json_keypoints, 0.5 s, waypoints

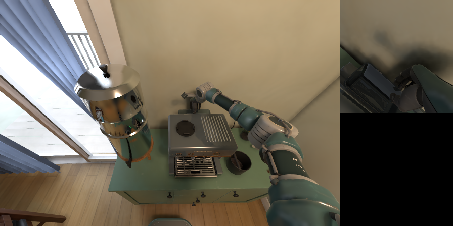R 689 -155 1014, -24 -4 -97, 96 13 -24, 9, tips 16 39 124, 21 64 125, 4 62 125, -13 60 121, -28 63 110. Base. Head 0 47. Camera 136 -4 1607, 68 0 -73, 0 -100 0
{"arm": {"points": [718.0, -150.5, 1130.2, 674.9, -157.1, 1017.5, 703.1, -153.2, 1010.3], "thumb": [15.6, 38.9, 123.6], "index": [21.3, 64.0, 124.5], "middle": [4.4, 62.4, 124.8], "ring": [-12.5, 59.8, 121.5], "little": [-27.7, 62.7, 109.5]}, "base": [0.0, 0.0, 0.000], "head": [0.002, 0.820]}

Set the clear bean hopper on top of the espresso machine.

{"arm": {"points": [706.4, -151.9, 1140.9, 669.7, -157.4, 1025.2, 706.4, -153.3, 1019.4], "thumb": [15.2, 31.6, 124.5], "index": [21.3, 63.6, 125.0], "middle": [4.4, 62.7, 125.0], "ring": [-12.5, 62.4, 121.5], "little": [-27.7, 64.8, 109.5]}, "base": [-0.1, -0.1, 0.000]}
